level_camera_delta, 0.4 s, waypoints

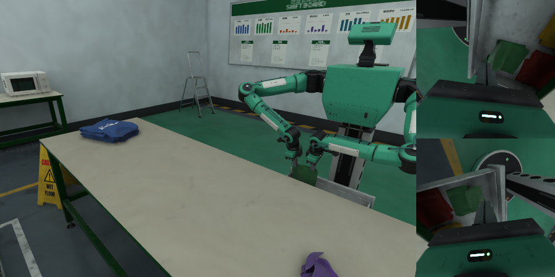R 511 654 1232, 28 94 17, 66 -32 68, 3. L 585 639 1163, 16 94 29, -65 32 -68, 2. Base. Camera 1459, 0 37 93, 100 0 0

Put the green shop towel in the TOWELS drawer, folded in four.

R530569530516500485497 L528571531515500486502 B500500500
